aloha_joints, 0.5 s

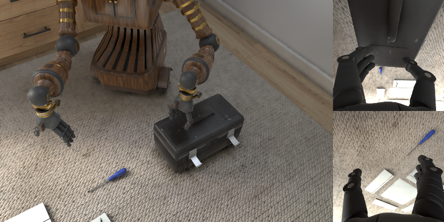R joints 42 -11 59 -9 -102 -84, 669 -127 297, 0 0 -100, 0 100 0, 126, tips 0 -75 145, 23 74 147, 0 74 147, -23 74 147. L joints -4 33 111 37 -98 -122, 432 363 248, 8 -7 -99, 70 71 0, 66, tips 0 43 145, 23 -41 147, 0 -41 146, -23 -41 147. Torso joints 208. Camera 1435 485 1416, -66 -12 -74, -20 98 1
[-0.075, 0.569, 1.936, 0.639, -1.713, -2.137, 0.52, 0.000, 0.043, 0.145, 0.023, -0.041, 0.147, 0.000, -0.041, 0.146, -0.023, -0.041, 0.147, 0.741, -0.197, 1.025, -0.150, -1.772, -1.467, 1.00, 0.000, -0.075, 0.145, 0.023, 0.074, 0.147, 0.000, 0.074, 0.147, -0.023, 0.074, 0.147, 0.208]

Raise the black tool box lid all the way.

[-0.314, 0.949, 1.995, 0.889, -1.514, -2.026, 0.52, 0.000, 0.043, 0.145, 0.023, -0.041, 0.147, 0.000, -0.041, 0.147, -0.023, -0.041, 0.147, 0.739, -0.197, 1.031, -0.150, -1.775, -1.469, 1.00, 0.000, -0.075, 0.145, 0.023, 0.074, 0.147, 0.000, 0.074, 0.147, -0.023, 0.074, 0.147, 0.208]
